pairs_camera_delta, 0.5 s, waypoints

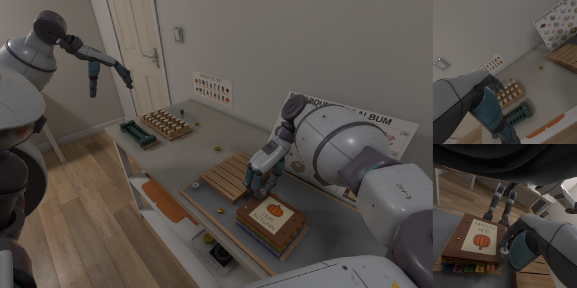R 143 140 652, 2 84 54, -91 24 -34, 16, tips 21 40 153, 33 77 154, 8 76 154. L -415 -220 843, 3 83 55, -76 38 -53, 119, tips 21 14 152, 30 -130 154, 6 -130 154. Base. Camera 1353, -3 -83 -55

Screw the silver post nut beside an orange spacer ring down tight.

R: position x=+0 y=+2 z=-4 rotation rx=+2.3 ry=+54.0 rz=+36.3 grip=-16 thumb thumb_x=+3 thumb_y=+22 thumb_z=-7 index index_x=-1 index_y=-10 index_z=-3 middle middle_x=+0 middle_y=-11 middle_z=-5 | L: position x=+0 y=+0 z=-1 rotation rx=+0.1 ry=+0.0 rz=+0.1 | base forward=+0 left=+0 turn_left=+0.0
